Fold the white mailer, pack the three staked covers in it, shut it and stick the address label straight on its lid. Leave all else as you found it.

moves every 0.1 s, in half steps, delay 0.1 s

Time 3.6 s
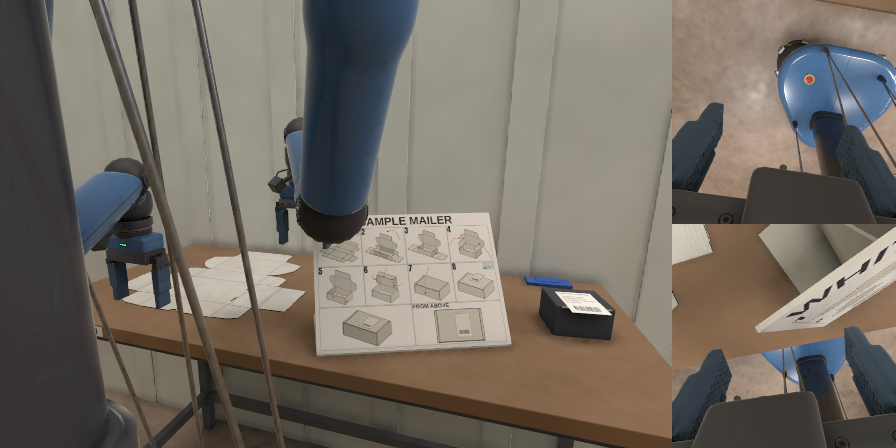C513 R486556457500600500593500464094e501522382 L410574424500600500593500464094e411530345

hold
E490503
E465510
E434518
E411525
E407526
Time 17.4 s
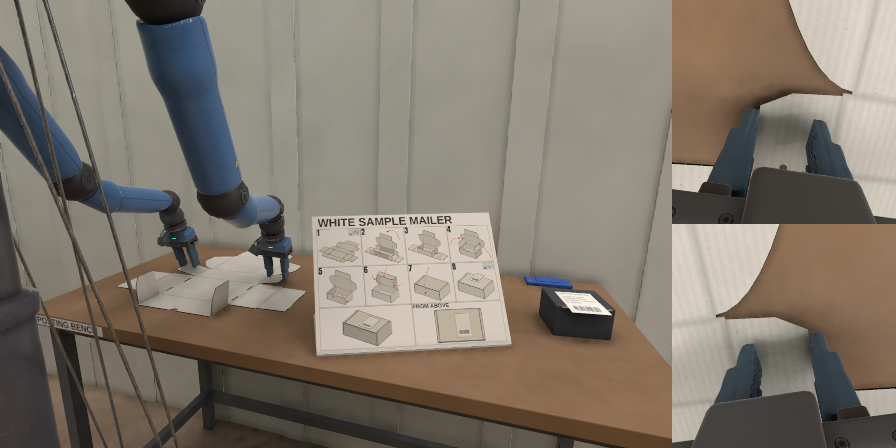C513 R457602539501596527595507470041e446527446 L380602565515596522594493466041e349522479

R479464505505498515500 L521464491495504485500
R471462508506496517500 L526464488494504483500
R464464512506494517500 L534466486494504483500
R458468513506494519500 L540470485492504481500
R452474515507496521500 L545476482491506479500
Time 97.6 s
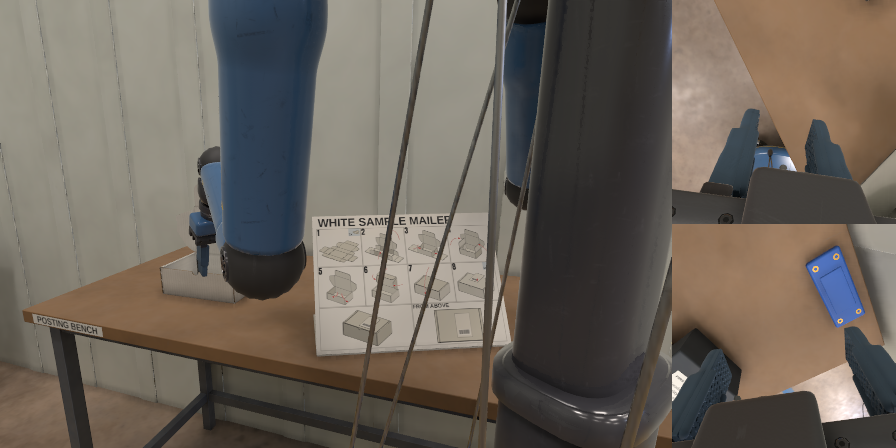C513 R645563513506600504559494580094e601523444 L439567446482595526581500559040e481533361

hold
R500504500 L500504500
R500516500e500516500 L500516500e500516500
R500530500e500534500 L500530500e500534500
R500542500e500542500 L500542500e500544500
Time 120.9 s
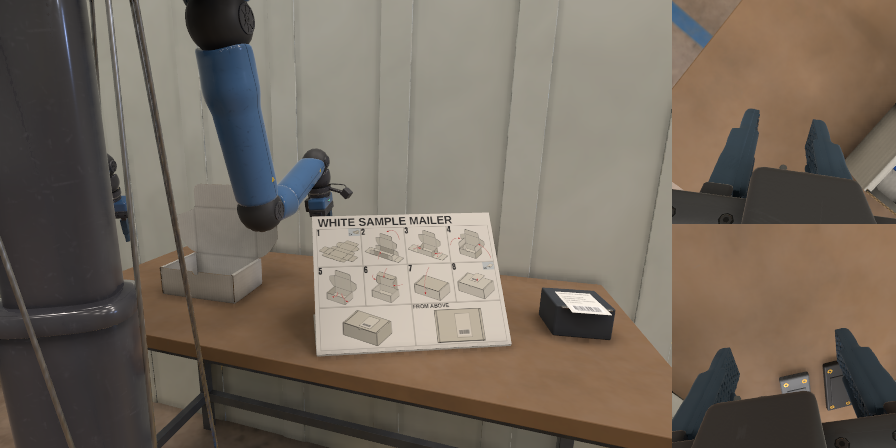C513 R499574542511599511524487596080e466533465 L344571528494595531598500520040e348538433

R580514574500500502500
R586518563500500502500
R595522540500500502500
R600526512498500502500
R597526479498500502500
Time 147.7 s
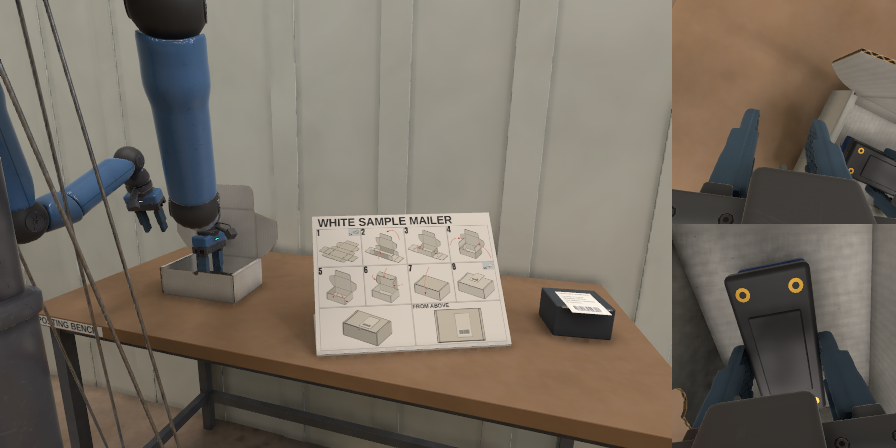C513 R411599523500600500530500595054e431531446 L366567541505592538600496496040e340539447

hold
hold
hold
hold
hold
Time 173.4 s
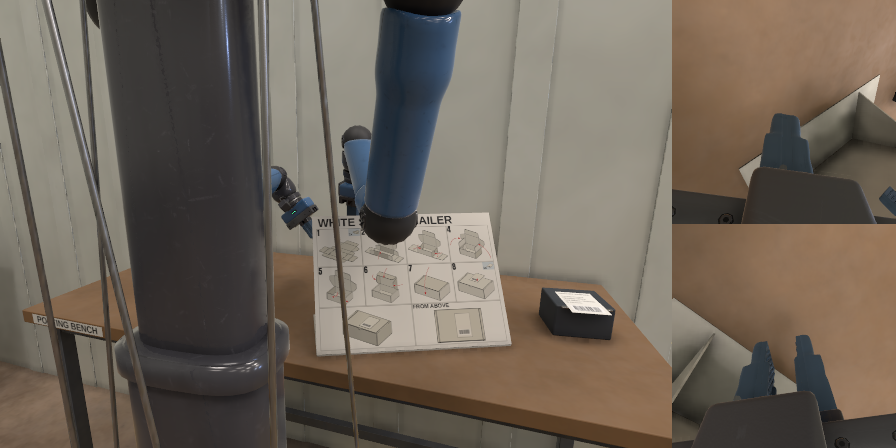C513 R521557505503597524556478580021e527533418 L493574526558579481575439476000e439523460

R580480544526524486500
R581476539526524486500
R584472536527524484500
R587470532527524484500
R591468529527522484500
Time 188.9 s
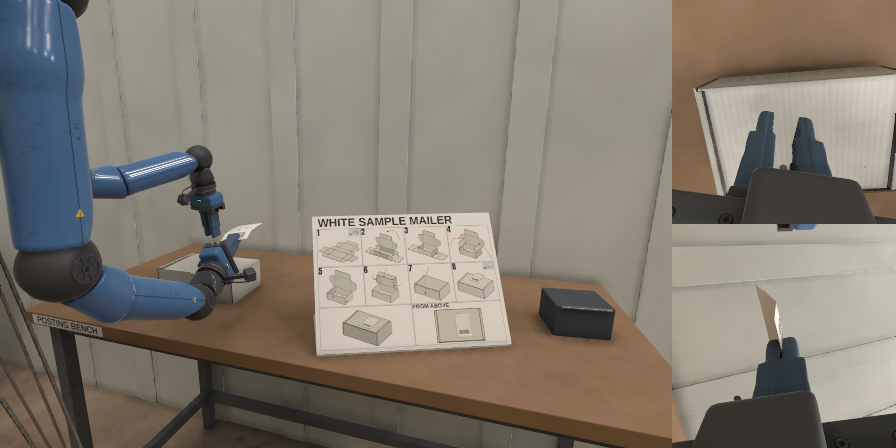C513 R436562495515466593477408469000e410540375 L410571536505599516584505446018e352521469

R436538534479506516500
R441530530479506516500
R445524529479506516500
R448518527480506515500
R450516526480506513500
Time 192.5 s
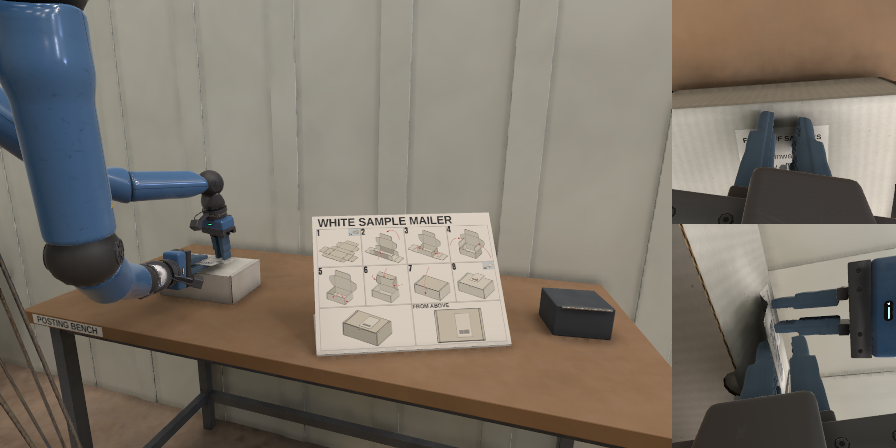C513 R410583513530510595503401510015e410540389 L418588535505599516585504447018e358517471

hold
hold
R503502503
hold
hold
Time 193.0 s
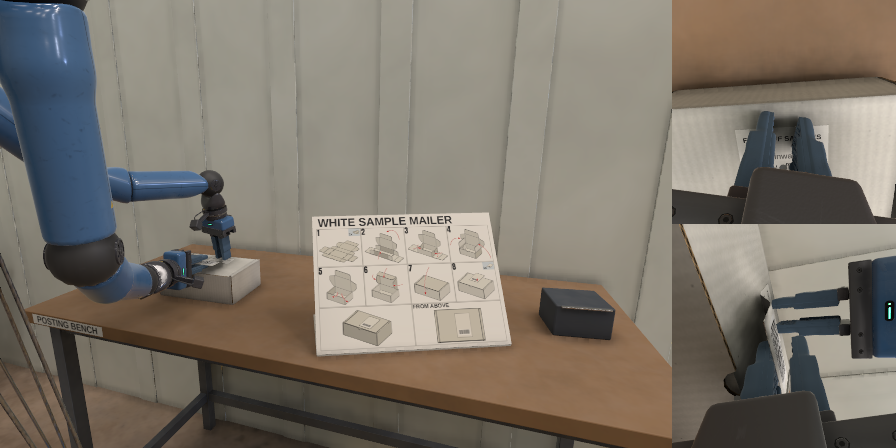C513 R410583513530510595503401510015e410540389 L418588535505599516585504447018e358517471

R500500500
hold
R496498486
R487496460
R480498435498500501500
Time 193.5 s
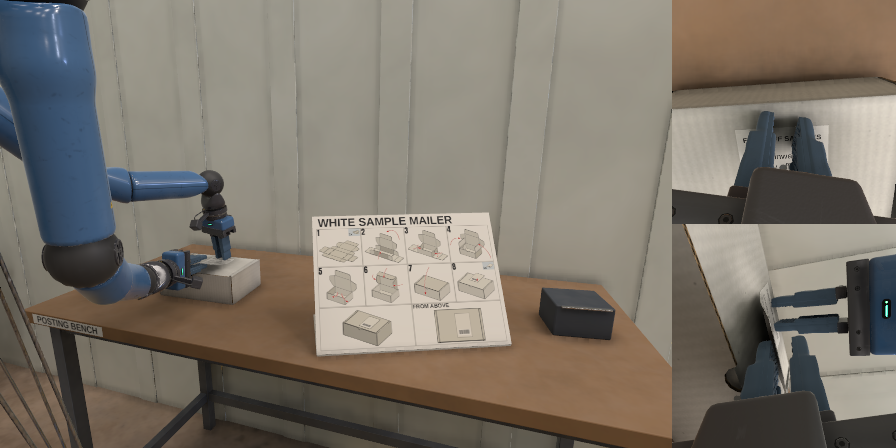C513 R408583509530510595503401510015e411540385 L418588535505599516585504447018e358517471

R476502421494500501500
R481520432488500503500
R491544465483500505500
R500550500483500505500
R506540524486500504500
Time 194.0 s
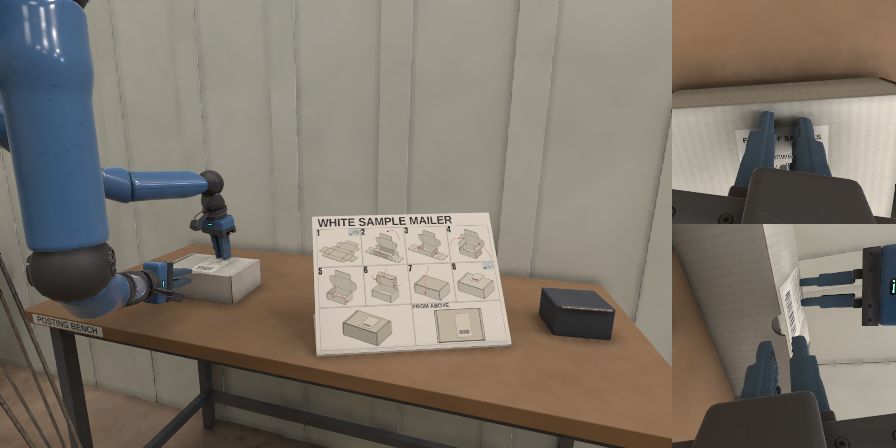C513 R404589495529521593506402520015e415540375 L418588535505598517585505447018e358517471

R510524533493500503500
R510510533
R509504525 L499506494
R505502511 L496506486
R503500503 L491508474500500500500
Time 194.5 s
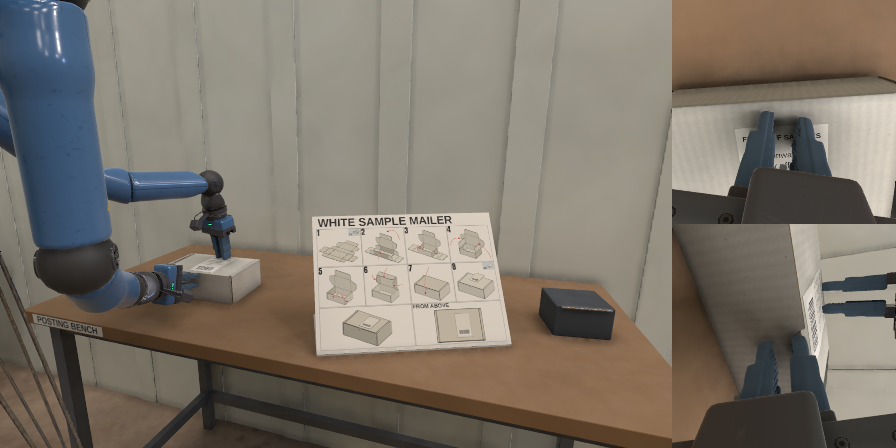C513 R406593502529525592508403524015e412540382 L418588534506598517585504447018e358517470

L488508464
L487508460
L487508460
L486508463
L485508461
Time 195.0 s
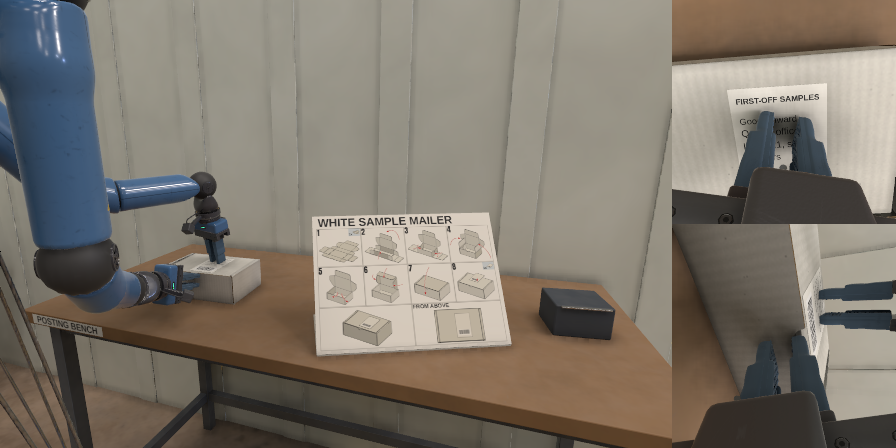C513 R407593503529525592508403524015e412540382 L415588525506598517585504447018e352525462

L486508458
L486508458
L486508463
L487508464
L489508470
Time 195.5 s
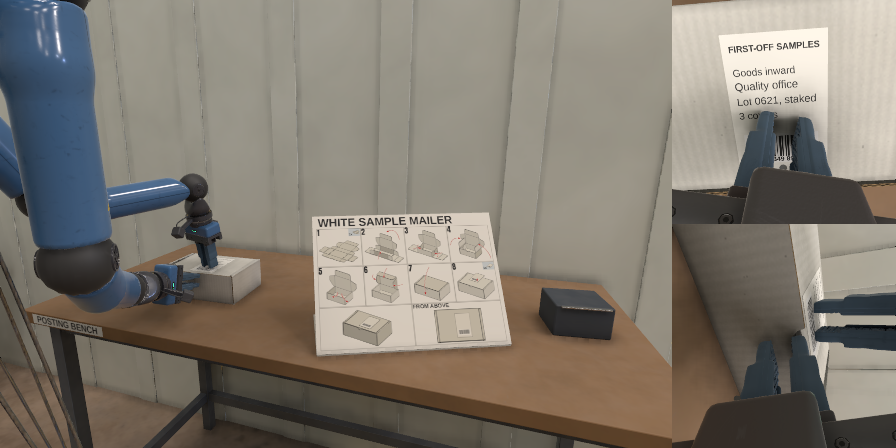C513 R407593502529525592508403524014e412540382 L412588517506598517585504447018e347529456

L491508475
L492508482
L494508487
hold
hold
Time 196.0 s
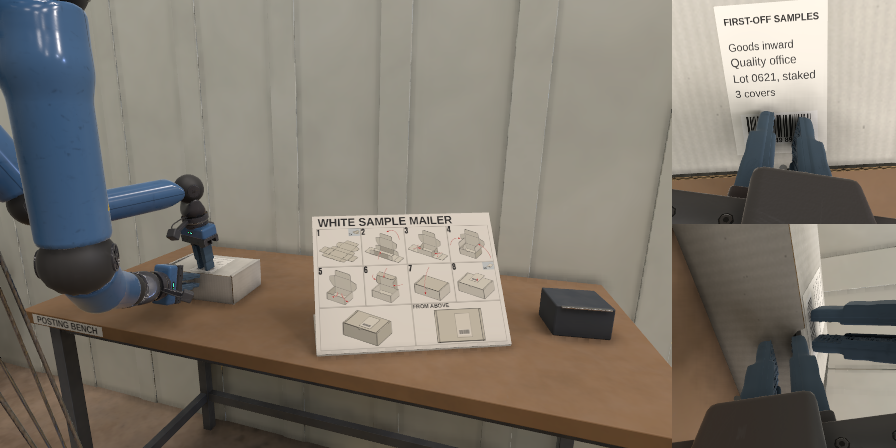C513 R407593502529525592508403524014e412540382 L411588513506598518585504447018e345531453

hold
R491494489500500500526 L493470499498502501522
R487490471 L492432501
R504492448498502501500 L502420499
R526498434 L509430492498502501500
R538500427498504501500 L514434487501504502500
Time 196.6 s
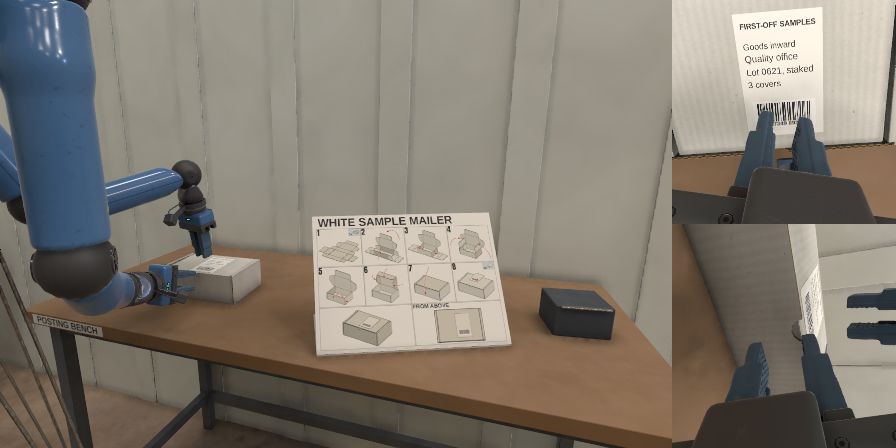C513 R406592497530526592508403525037e414540376 L410577513506598517584504446018e345531453

R540502428498504501500 L515440489501504502500
R541502430498504501500 L510464493
R536502434498504501500
R520500461
R506500489500502500500
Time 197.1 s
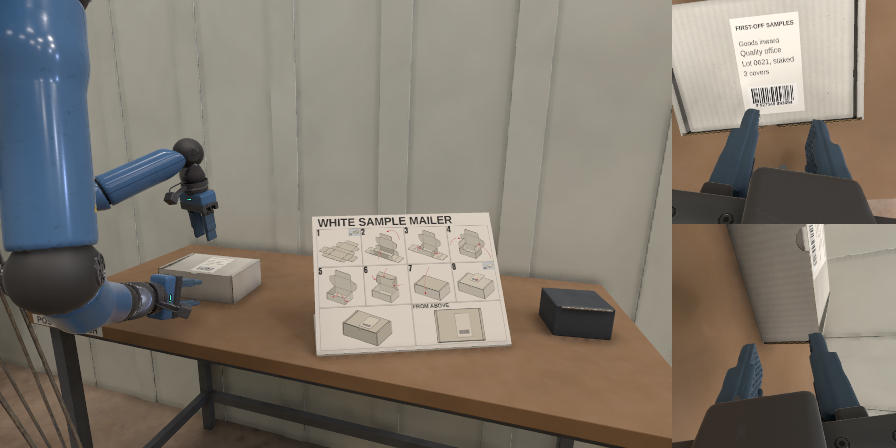C513 R416592477532528590510404526040e420536358 L413566511506598517583504444040e348529454

hold
hold
hold
hold
hold
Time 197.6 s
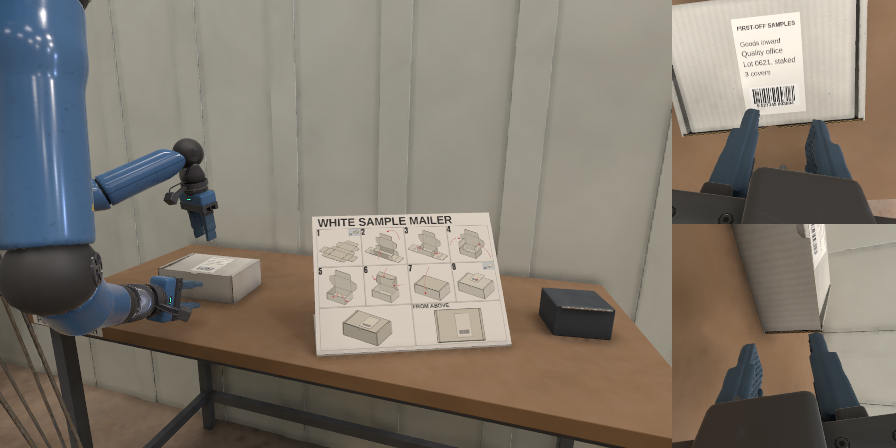C513 R417592476533528590510404526040e420536357 L413566511506598517583504444040e348529455

hold
hold
hold
hold
hold
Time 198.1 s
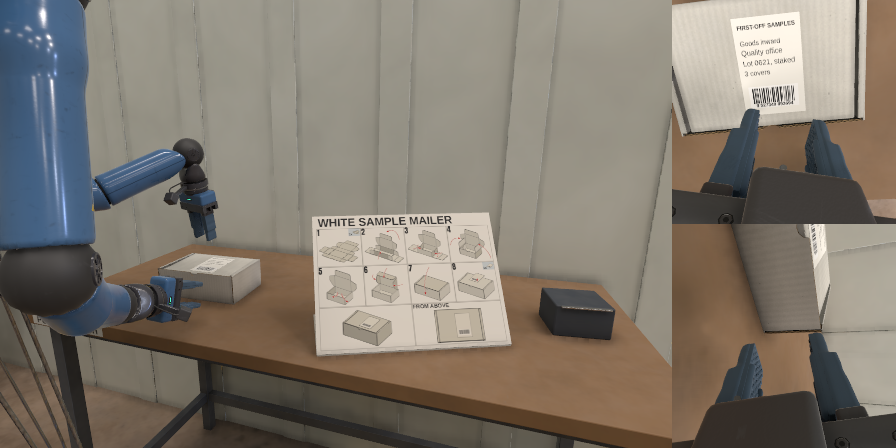C513 R417592475533528590510404526040e420536357 L413566511506598517583504444040e348529455

hold
hold
hold
hold
hold
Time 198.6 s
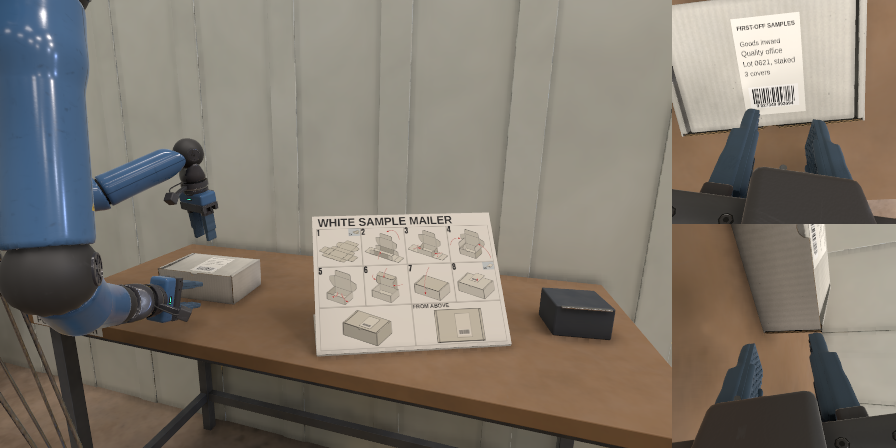C513 R417592475533528590510404526040e420536357 L413566511506598517583504444040e348529455

done
